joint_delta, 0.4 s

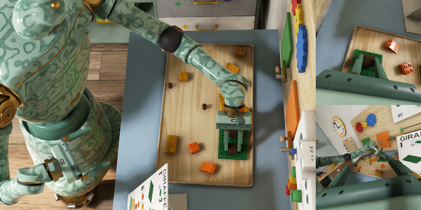R joints 18 30 20 142 -106 77 -38, 442 -178 979, 48 88 -7, 86 -48 -17, 110. L joints 77 14 -40 49 -135 83 -72, 740 110 752, 28 -55 -79, -90 -44 -1, 30. Torso joints 166. Base. Camera 1046 -554 2356, -33 37 -87, 84 53 -10

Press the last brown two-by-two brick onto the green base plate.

R502500498498500500500500 L498489500474503485490470 B500500500
